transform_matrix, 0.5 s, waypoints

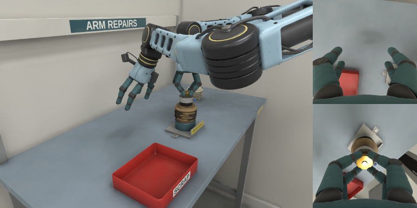R 505 88 161, -1 0 -100, -79 -61 1, 9, tips 20 -12 129, 19 13 130, -19 12 129, -19 -14 130. L 603 283 174, 41 4 -91, 9 -100 0, 97, tips 19 57 131, 19 -57 131, -19 -57 131, -19 57 131. Base. Camera 129 825 438, 53 -76 -37, -82 -57 -1
right matrix: 0.615 -0.789 -0.007 0.505 -0.789 -0.615 -0.005 0.088 0.000 0.008 -1.000 0.161; gripper: 0.009; thumb: 0.020 -0.012 0.129; index: 0.019 0.013 0.130; middle: -0.019 0.012 0.129; ring: -0.019 -0.014 0.130
left matrix: 0.910 0.089 0.405 0.603 0.081 -0.996 0.037 0.283 0.407 -0.001 -0.913 0.174; gripper: 0.097; thumb: 0.019 0.057 0.131; index: 0.019 -0.057 0.131; middle: -0.019 -0.057 0.131; ring: -0.019 0.057 0.131
base: 0.000 0.000 0.000

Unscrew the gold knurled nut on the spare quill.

right matrix: 0.610 -0.792 -0.005 0.505 -0.792 -0.610 -0.006 0.089 0.001 0.008 -1.000 0.161; gripper: 0.021; thumb: 0.020 -0.018 0.129; index: 0.019 0.019 0.130; middle: -0.019 0.018 0.130; ring: -0.019 -0.020 0.130
left matrix: 0.910 0.089 0.405 0.603 0.081 -0.996 0.037 0.283 0.407 0.000 -0.913 0.174; gripper: 0.098
